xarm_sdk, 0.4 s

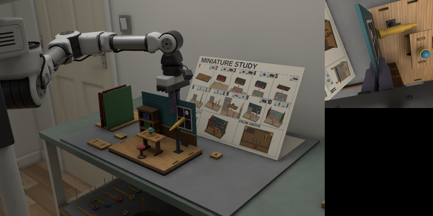R 693 -101 152, 1 0 -100, -100 -1 -1, 4. Base. Camera -101 -873 543, 65 68 -33, 71 -71 -7
arm.set_servo_cartesian([692.7, -100.7, 152.4, -179.7, 0.0, -89.5])
arm.set_gripper_position(27)
base.move(0.0, 0.0, 0.0)

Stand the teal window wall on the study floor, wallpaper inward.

arm.set_servo_cartesian([692.5, -100.7, 142.7, -179.6, 0.1, -89.5])
arm.set_gripper_position(0)
base.move(0.1, 0.0, 0.0)
